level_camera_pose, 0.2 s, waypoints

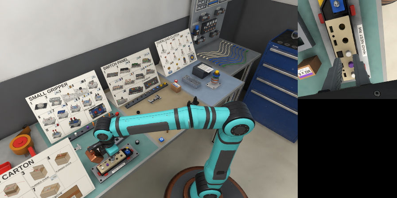R -190 893 549, 0 100 0, 66 0 -75, 21. Base. Camera 975, 0 67 74, 100 0 0
R452723387500600500566500425021 B500500500

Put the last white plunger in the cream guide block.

R442711400500600500567500425026
